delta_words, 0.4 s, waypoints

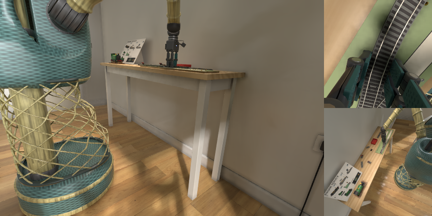R 66 26 1086, 0 100 1, -55 0 -84, 32. Base. Camera 855, 1 29 96, 100 -4 0

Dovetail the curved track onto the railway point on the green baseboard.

R right 0 open 12 B500500500
